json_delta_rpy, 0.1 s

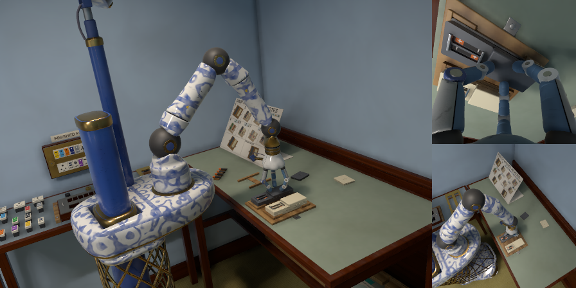R 446 -113 62, 0 2 -100, 99 -11 0, 34, tips 0 -25 147, 21 12 148, -22 13 147. Base. Camera -424 -1153 760, 48 81 -34, 83 -55 -13

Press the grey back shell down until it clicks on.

{"arm": {"grip": 0.26}}
